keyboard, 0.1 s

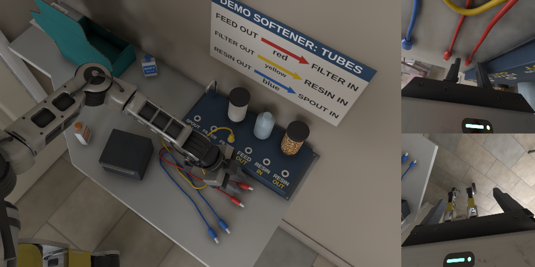R -42 736 -92, 0 100 0, 16 0 -99, 110. L 106 976 324, 58 79 -20, 33 0 95, 35. Base. Camera 1005, 0 90 44, 100 0 0

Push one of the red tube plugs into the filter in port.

L> d3 f4 s1
